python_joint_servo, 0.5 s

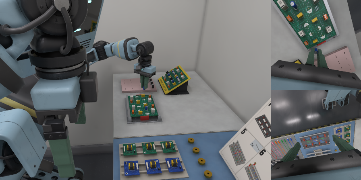R joints 47 128 30 102 141 -114 30, 317 -385 347, 0 0 -100, 0 100 0, 110. L joints 137 56 -87 99 -82 100 -88, 537 320 84, 1 0 -100, -74 67 -1, 11. Torso joints 255. Base. Camera 392 -643 570, 9 88 -47, 100 -10 1
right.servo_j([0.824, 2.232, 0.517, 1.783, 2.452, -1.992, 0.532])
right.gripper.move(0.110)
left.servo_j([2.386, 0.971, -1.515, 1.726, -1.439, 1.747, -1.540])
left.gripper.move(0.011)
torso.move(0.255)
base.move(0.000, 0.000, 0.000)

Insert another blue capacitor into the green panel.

right.servo_j([0.824, 2.231, 0.516, 1.785, 2.452, -1.991, 0.532])
left.servo_j([2.342, 0.902, -1.507, 1.794, -1.454, 1.712, -2.133])
left.gripper.move(0.006)
